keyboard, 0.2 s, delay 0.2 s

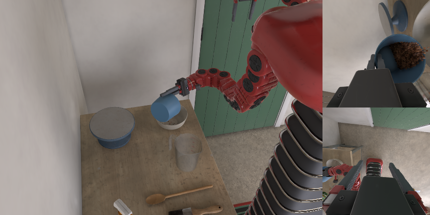R 407 735 1419, 0 100 0, 98 0 21, 80. L 5 962 1077, -84 4 -54, 21 95 -24, 7. Camera 2047, 0 69 72, 100 0 0

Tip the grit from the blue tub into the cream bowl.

L> d4 f1 w6 k3 e2 j1 x7
